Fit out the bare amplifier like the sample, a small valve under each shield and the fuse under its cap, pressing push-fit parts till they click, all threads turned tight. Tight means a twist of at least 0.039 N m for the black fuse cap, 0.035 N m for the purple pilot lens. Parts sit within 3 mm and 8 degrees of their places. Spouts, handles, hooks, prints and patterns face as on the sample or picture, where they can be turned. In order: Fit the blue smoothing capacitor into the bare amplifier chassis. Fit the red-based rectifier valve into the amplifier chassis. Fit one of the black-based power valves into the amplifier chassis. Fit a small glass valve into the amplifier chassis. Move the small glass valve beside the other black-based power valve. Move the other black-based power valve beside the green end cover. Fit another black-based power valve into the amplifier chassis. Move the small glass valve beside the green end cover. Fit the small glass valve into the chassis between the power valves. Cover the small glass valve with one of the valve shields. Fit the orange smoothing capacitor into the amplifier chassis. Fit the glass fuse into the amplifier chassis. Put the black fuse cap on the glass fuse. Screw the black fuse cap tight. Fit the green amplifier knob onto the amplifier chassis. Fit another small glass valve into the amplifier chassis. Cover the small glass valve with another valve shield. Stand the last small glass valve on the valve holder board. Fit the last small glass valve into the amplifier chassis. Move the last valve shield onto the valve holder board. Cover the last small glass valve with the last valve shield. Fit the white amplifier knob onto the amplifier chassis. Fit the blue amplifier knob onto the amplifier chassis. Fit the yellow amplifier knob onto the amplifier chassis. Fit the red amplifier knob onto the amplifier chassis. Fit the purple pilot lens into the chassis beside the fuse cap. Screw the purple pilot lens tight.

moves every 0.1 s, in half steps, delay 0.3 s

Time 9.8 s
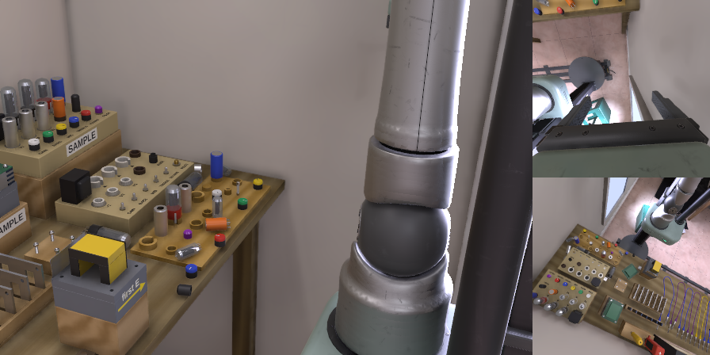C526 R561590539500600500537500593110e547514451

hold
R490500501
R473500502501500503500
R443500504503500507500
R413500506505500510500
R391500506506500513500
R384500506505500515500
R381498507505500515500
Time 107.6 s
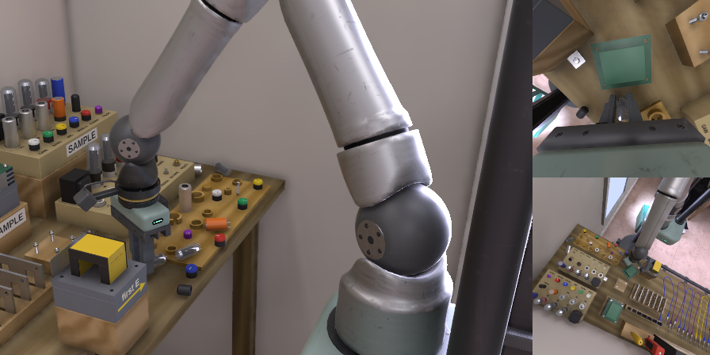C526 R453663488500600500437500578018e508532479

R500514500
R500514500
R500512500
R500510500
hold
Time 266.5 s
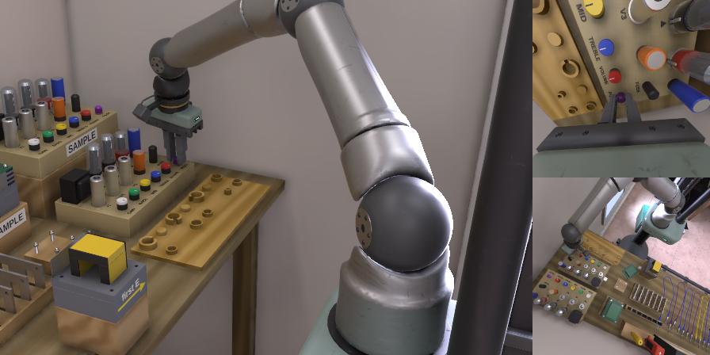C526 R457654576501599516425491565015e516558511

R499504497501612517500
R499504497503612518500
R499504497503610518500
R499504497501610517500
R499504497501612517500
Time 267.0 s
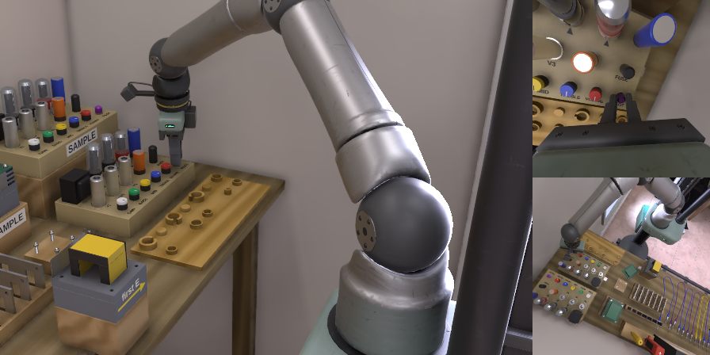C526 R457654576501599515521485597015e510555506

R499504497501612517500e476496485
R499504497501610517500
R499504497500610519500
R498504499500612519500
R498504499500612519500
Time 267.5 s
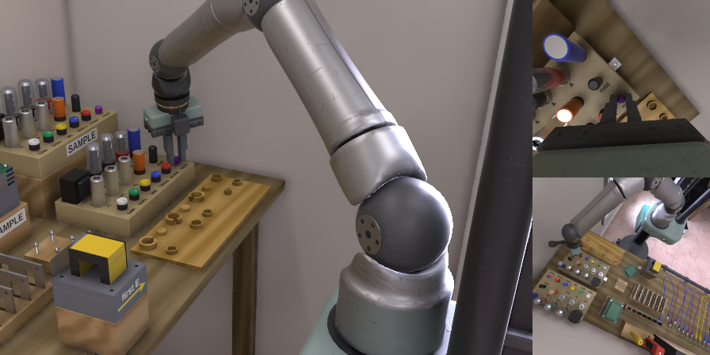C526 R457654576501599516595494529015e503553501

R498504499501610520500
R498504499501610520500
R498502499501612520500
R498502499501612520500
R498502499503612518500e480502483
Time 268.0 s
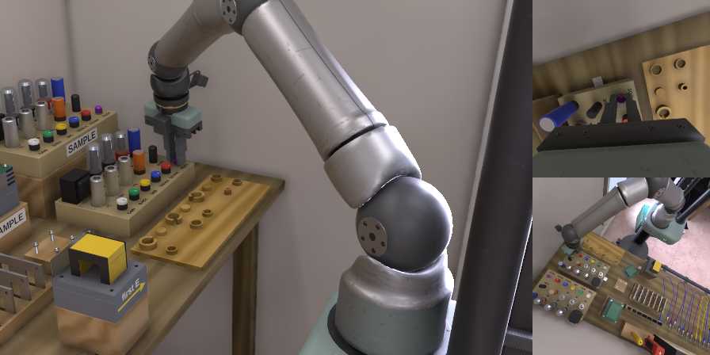C526 R457654576502599515573510432015e495554496

R498502499503610518500
R500502500503610518500
R500502500504608517500
R501502498503592514500
R499502497502570511500
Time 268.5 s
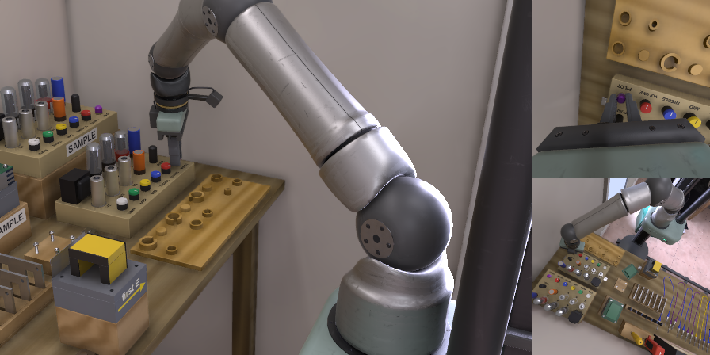C526 R457654576501599514476514404015e489556493

R499502497501540506500
hold
hold
R499502497500498500510
R499502497500498500508
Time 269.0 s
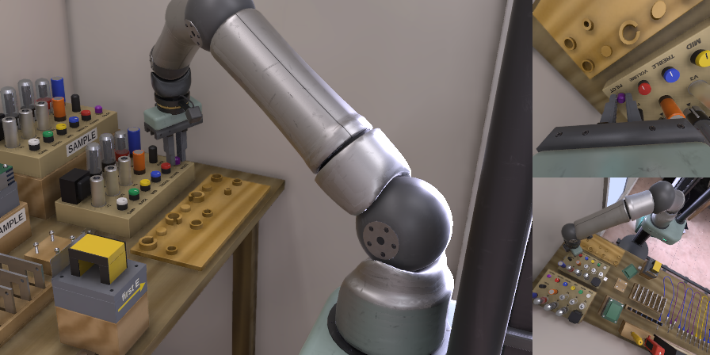C526 R457654576501599516422510438015e485557490

hold
hold
R500500500498496499500
R500500500499472494500
R499500502501444491500
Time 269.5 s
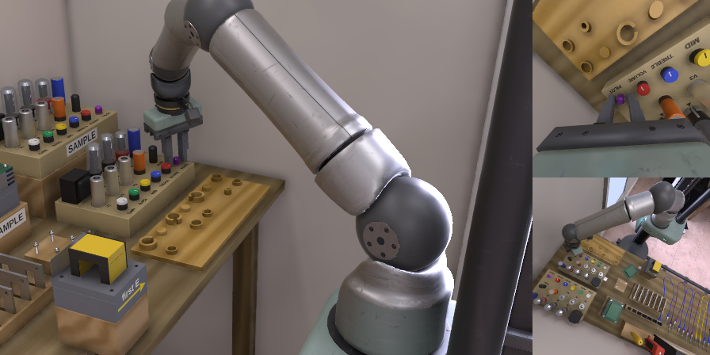C526 R457654575501599516422510439023e485557489

R500500500500418488500
R502500501498398484500
R500500500499392483500
R500500500499390483500
R500500500499390483500
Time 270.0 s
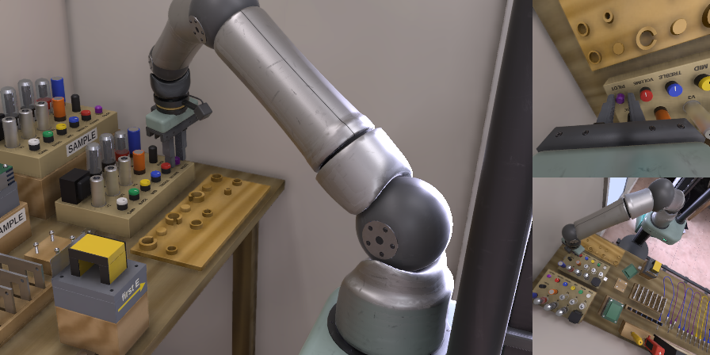C526 R457654575501599516452514413023e487556491

R500500500499390483500e532492521
R498500499499390483500
R500500500499390483500
R500500500499390483500
R503500499499392483500
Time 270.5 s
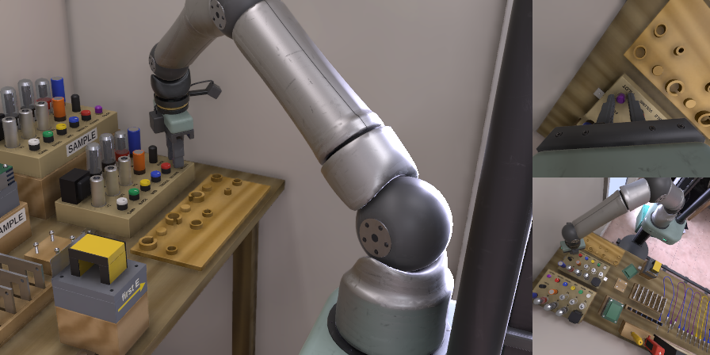C526 R457654575501599516562512422023e496554497

R501500498499390483500
R500500500499390483500
R500500500499390483500
R502502501499390483500e529506521
R500502500499390483500
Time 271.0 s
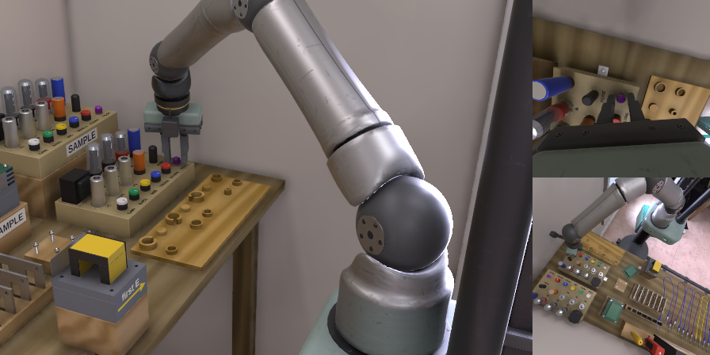C526 R457654575500599516599497516023e504553501

R500500500499394483500
R500500500500410486500
R500500500500430488497
R500500500500460493500
R500500500501488498497
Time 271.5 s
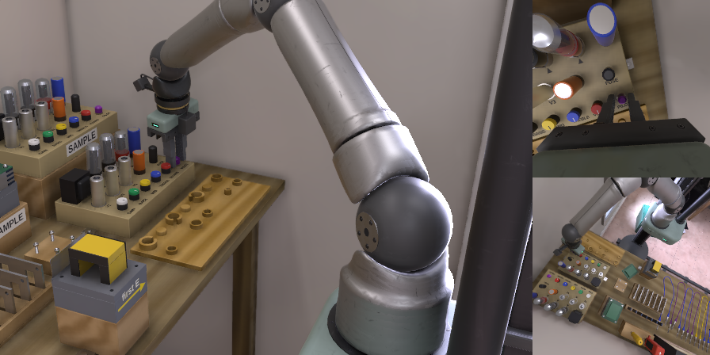C526 R457654575501599515537486592023e510555506

R500500500500500500500
R501500498500500500497
hold
R499500497500502500497
hold
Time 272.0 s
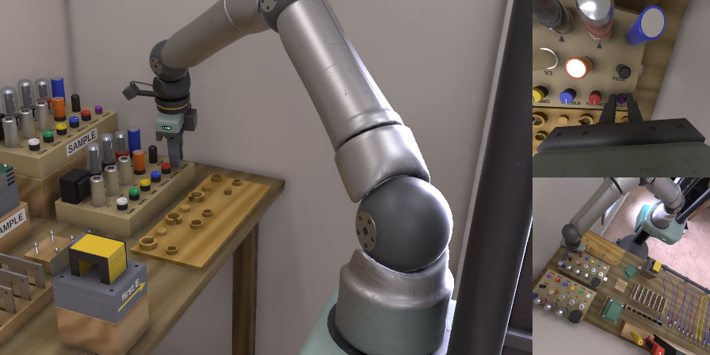C526 R457654576501599516512484598016e511555507

R499500497499506502500
R499500497500528504500
R499500497499556509497
R499500497500584514500e487496491
R499500497501602517500
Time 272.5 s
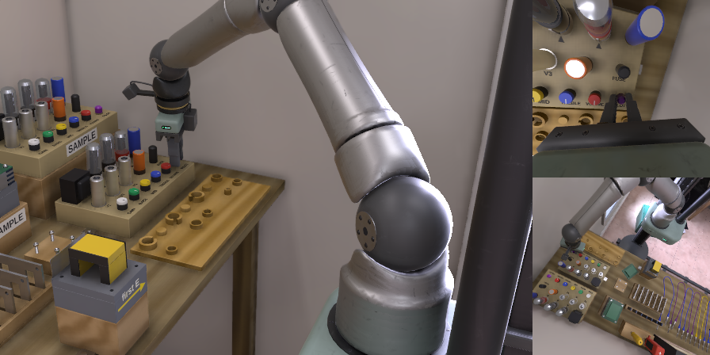C526 R457654576501599516517484597016e511555506

R499500497501610517500
R499500497501612517500
R499500497500612519500
R499500497500610519500
R499502497500612519500
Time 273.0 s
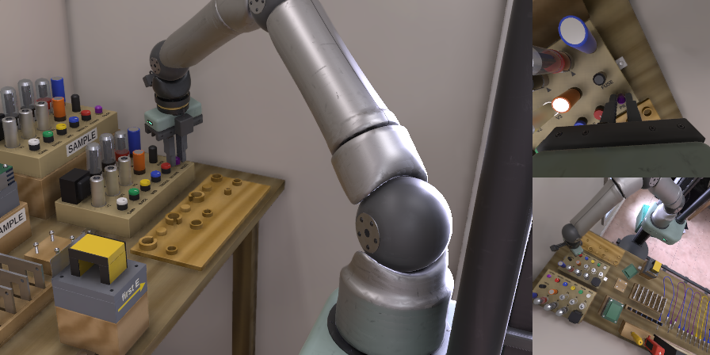C526 R457654576501599516586491550016e505554502

R499500497500612519497
R498500499500612519500e478502486
R498500499500612519500
R498500499500612519500
R498500499503612518500
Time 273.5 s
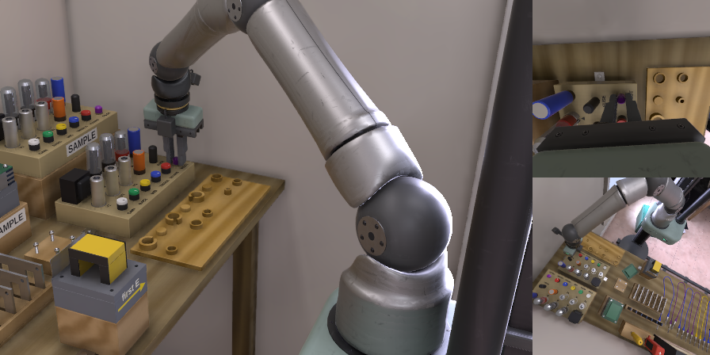C526 R457654576501599516587507450015e497554498

R498500499503612518500
R498500499503612518500
R499500497503612518500
R499500497504608517500
R499500497503592514500
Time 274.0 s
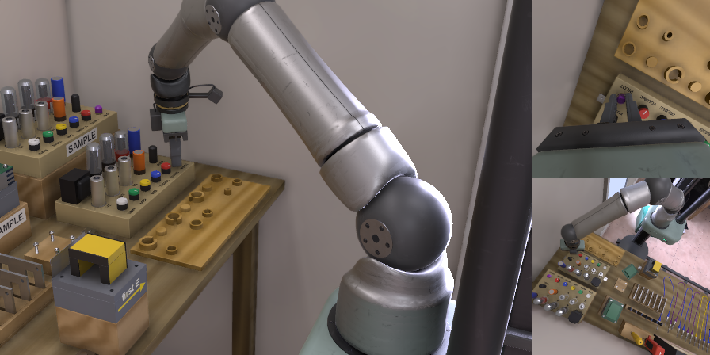C526 R457655576501599514498514401016e490556493

R499500497502572511500
R499500497500542507500
hold
hold
R499500497500502500510
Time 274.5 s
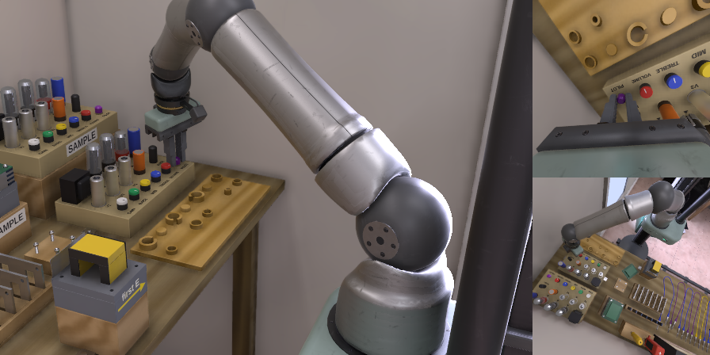C526 R457655576501599516425511435016e485558490

R499500497500502500508
hold
hold
R500500500500496500500
R500500500500472496500e512494508
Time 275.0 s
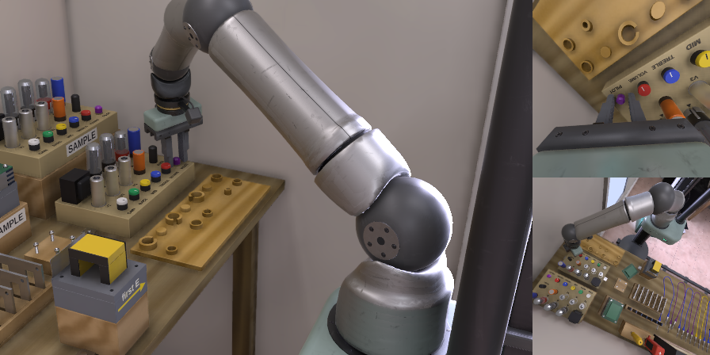C526 R457655575501599515423510437024e484558489

R500500500501444491500
R500498500499420487500
R500500500498402484500
R500500500499396483500
R500500500499394483500
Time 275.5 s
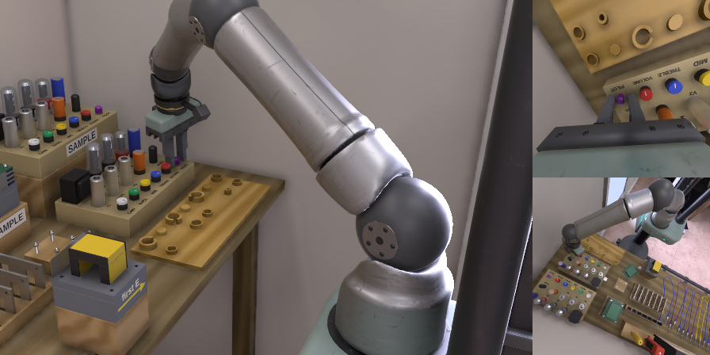C526 R457654575501599516453514413023e488556491

R500500500499392483500
R502500501498392484500
R500500500498394484500
R500500500501394484500e530494520
R498500499501392484500
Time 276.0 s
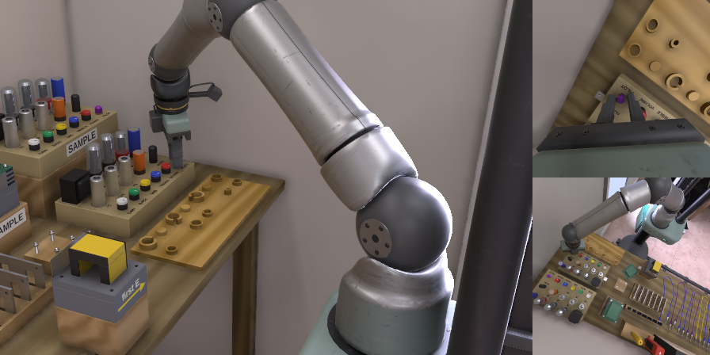C526 R457655575501599515552513415023e494554496

R501500498499394483500
R500500500499394483500
R500500500499394483500
R502500501499394483500
R500502500499394483500
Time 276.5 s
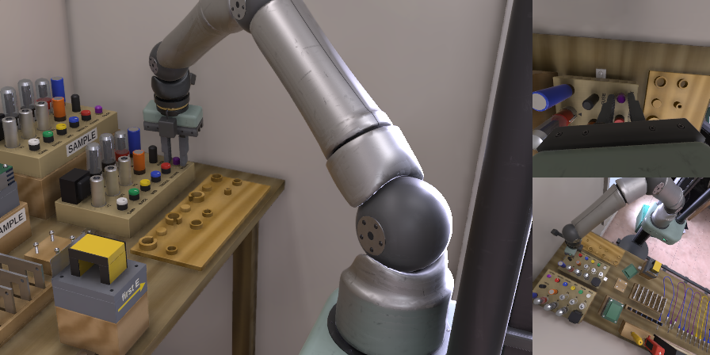C526 R457655575500599516600499500023e502553500

R500500500499394483500
R500500500499396483500
R500500500500410486500e526506519
R500500500499432490497
R502500501499462494500
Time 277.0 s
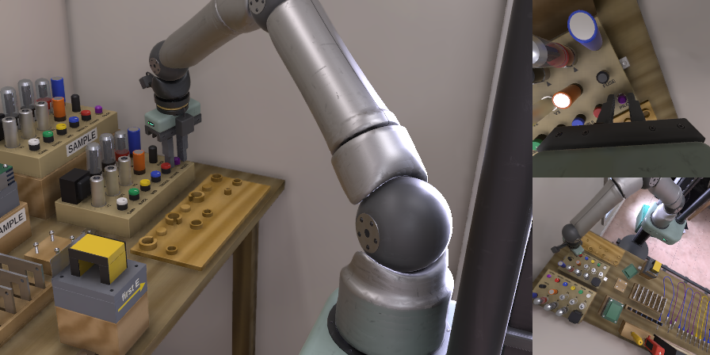C526 R457654575501599516560487579023e507554504

R500500500499488497497
hold
R498500499500500500497
hold
R499500497500502500497
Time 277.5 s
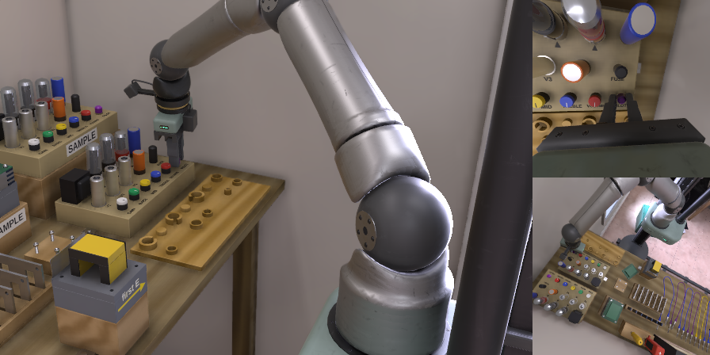C526 R457654576501599516521485597018e511555507

hold
R499500497499504502500
R499500497500524504500
R499500497500550507500
R499502497500576512500
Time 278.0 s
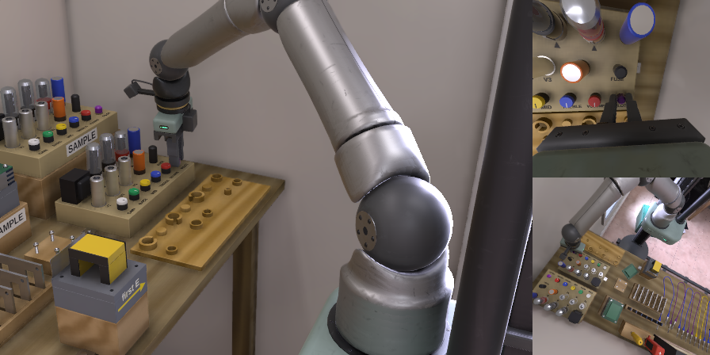C526 R457654576501599516522485596016e511555507

R499502497500592514500
R499502497501600517500
R499502497501600517500
R499502497499600516497
R499502497499602516500
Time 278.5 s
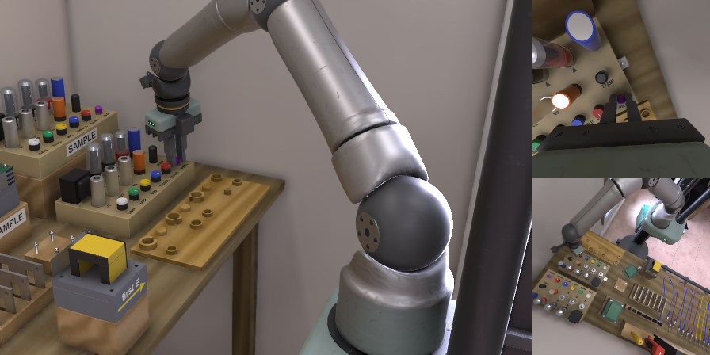C526 R457654576501599516581490558016e506554503

R499502497499602516500
R499502497499600516500e482502488
R498500499501600517500
R498500499501602517500
R498500499501602517500
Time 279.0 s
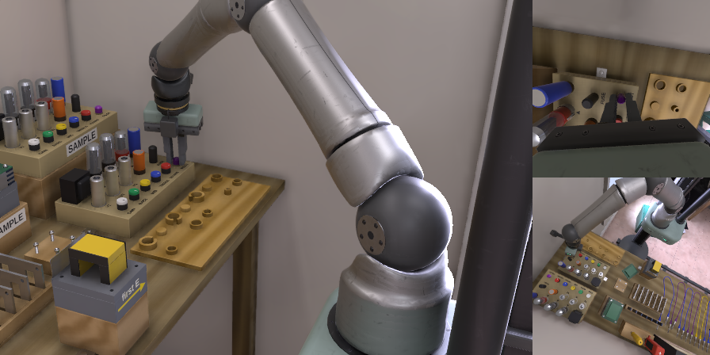C526 R457655576501599516595504469015e500554499

R500500500501600517500
R502500501501600517500
R503500499501602517500
R504500500502602516500
R504502498502598516500
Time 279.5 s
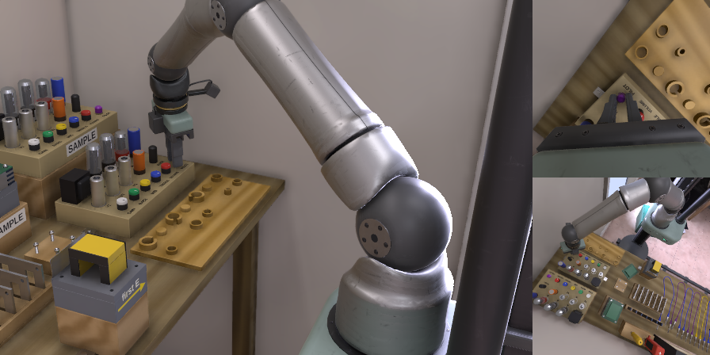C526 R457655575501599515529514405016e493555495

R504502498501584513500
R504502498501566510500e490504493
R502502497498538506500
R502502497499514502500
hold
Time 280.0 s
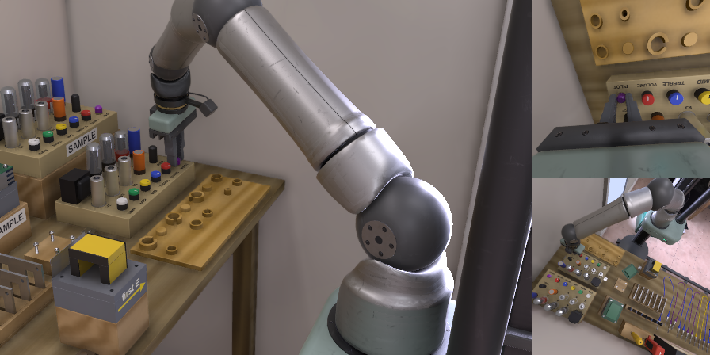C526 R457654576501599516450514415016e487557491

hold
R499502497500500500508
hold
hold
hold
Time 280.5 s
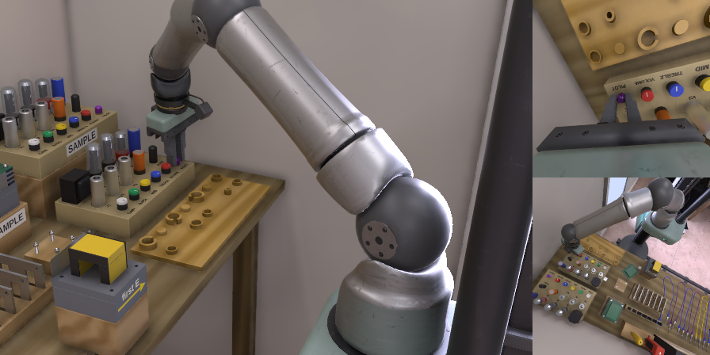C526 R457655576501599515445513418024e487557491

R502498501
R503488499
R505474492
R517452473
R531434456
R544424436
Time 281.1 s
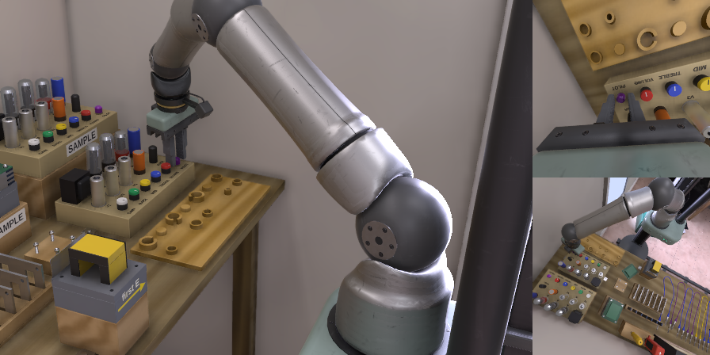C526 R458652575501599516445513418024e488555490

R549428427500500500516
R541446441
R525468461
R511486483
hold
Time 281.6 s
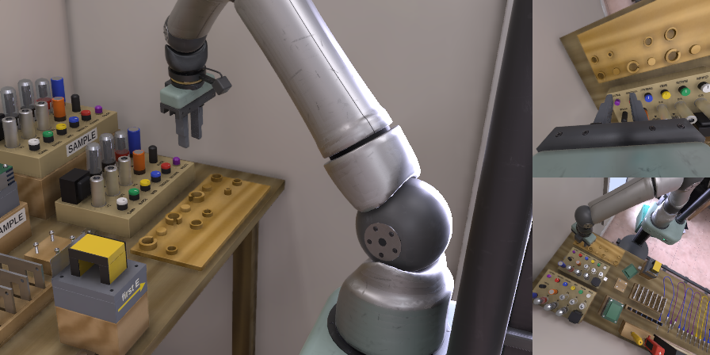C526 R468634559500599516445514418040e497535474

hold
hold
hold
hold
hold
hold
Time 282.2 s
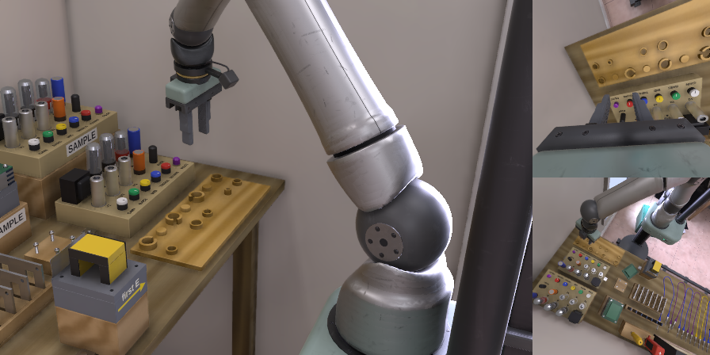C526 R470632557501599516445514418040e498533472

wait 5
R501500498
hold
R500500500
hold
hold
hold
hold
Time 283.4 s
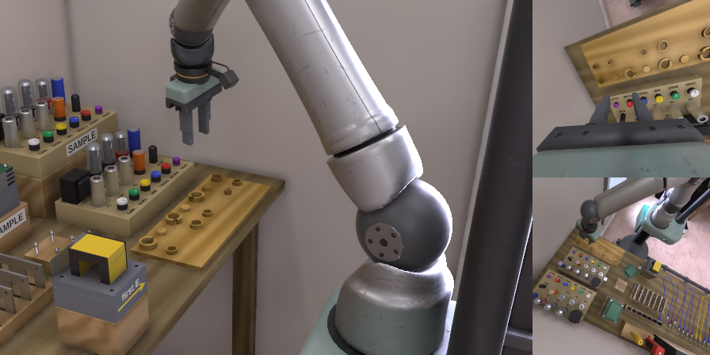C526 R470632557501599516445514418040e498533472

done
